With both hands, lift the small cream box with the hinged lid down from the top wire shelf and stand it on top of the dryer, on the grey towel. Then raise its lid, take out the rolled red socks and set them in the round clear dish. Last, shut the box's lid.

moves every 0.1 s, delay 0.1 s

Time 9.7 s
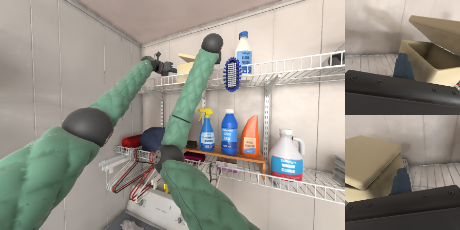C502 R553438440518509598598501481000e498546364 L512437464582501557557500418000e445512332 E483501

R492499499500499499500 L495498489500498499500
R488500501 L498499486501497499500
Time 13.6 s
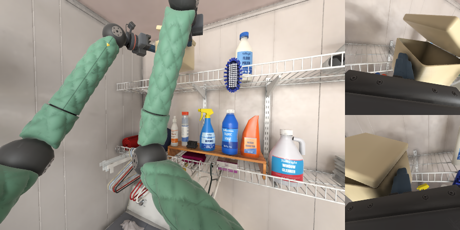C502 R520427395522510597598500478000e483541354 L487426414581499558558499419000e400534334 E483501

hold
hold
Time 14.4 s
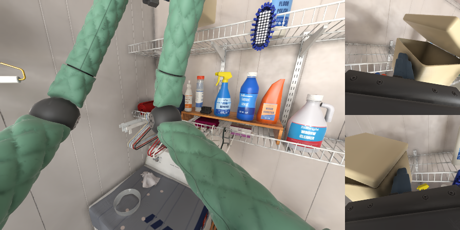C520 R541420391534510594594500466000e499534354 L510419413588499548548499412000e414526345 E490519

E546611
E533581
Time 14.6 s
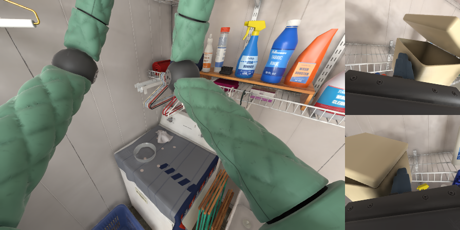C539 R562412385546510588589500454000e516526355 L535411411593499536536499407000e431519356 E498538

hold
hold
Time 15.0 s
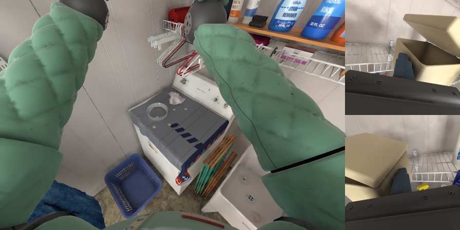C548 R572409382551510585586500449000e523523355 L546408410595499530530499405000e439515362 E501547

hold
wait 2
R488508498500499499500e502521505 L500507487501503500500
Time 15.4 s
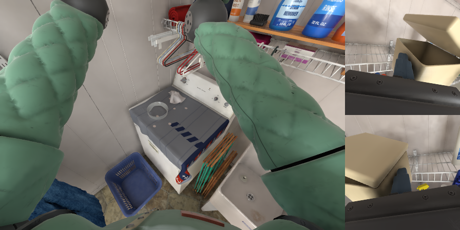C548 R572409382551510585586500449000e523523355 L546408410595499530530499405000e439515362 E501547

R480519493500500499500e509532509 L492518483501504500500
R475525493500500500500e504537508 L488524483500505500500
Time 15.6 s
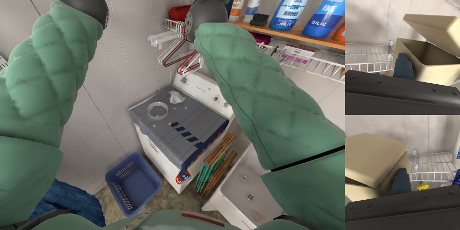C548 R570411381552510585585499447000e525527357 L544411409596499529529500404000e435520363 E501547

R474528494500500500500e492538504 L486527484500505501500
R471536492500500500500e485547502 L484536482500505501500
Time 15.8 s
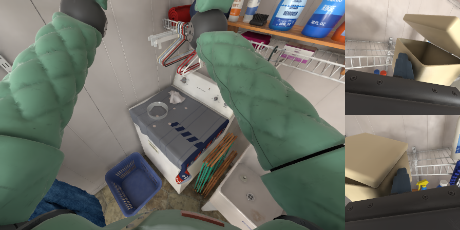C548 R565417379554510584584500446000e524533358 L540417407596499528528499404000e431527365 E501547

R469543491500500499500 L482542481500505500500
R471549492500501499500 L484548483500505500500e486555505
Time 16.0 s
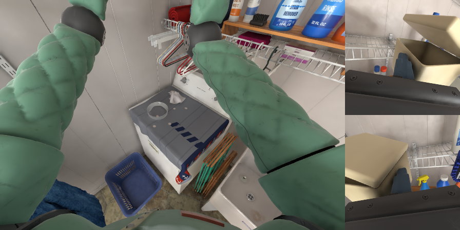C548 R560426376555510583583500445000e521542357 L536425405596499526526500404000e426536365 E501547

R473550494 L486549485501505501500
R476553496500500500500e487564494 L489552486501506501500
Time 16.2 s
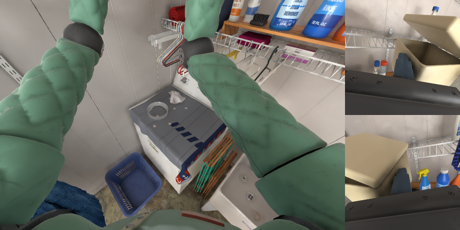C548 R556434375556509582582499443000e520548357 L532433404597499525525499403000e424542366 E501547

R479553497500500500500e504564497 L490551487
R479553498500500500500e515563498 L491552488500505501500
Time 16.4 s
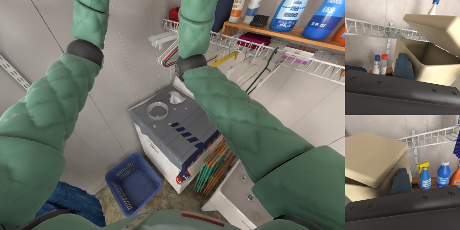C548 R550448373558509581581500442000e519565356 L527447403597499523523500403000e418559365 E501547

R480553498500500500500e510563493 L492552488500505501500
R480553498e498564486 L491552488500505501500
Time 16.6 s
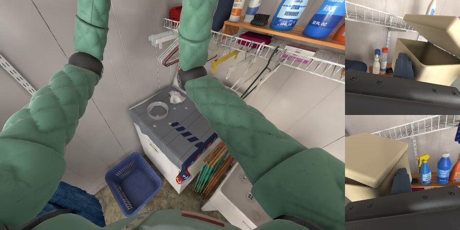C548 R546459372559509580580500440000e521576356 L523458402598499522522500402000e413569363 E501547

R478554498500499499500e496566482 L489552487500505501500
R477552498500499499500e497565479 L488552487
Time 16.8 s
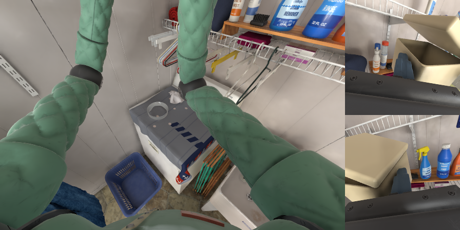C548 R543468371560510579580500440000e520582354 L520467401598499521521500402000e410575362 E501547

R478552498500499500500e499563477 L489552488500504501500
R479554498500499500500e502564474 L491553489500505501500
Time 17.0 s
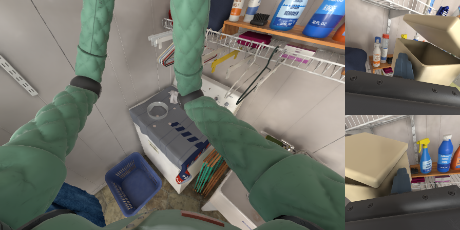C548 R538482370561509579579500439000e520599348 L515481400598499519519500402000e404590357 E501547

R480555499500499499500e494567466 L492554489
R482553500500499499500 L493553490
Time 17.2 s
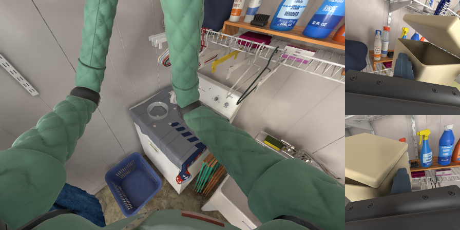C548 R534491369562510578579500438000e520605346 L513490400598499518518500402000e403595355 E501547

R481553500500499500500 L492553489500504501500
R480553499500499500500e508558463 L491553489
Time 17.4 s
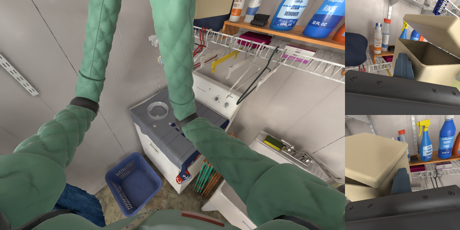C548 R531502368562509577578500437000e518618339 L509501399598499518518500402000e399605350 E501547

R480553500e514554464 L491552489500504500500
R481554500500499499500e516553462 L492553489500504500500
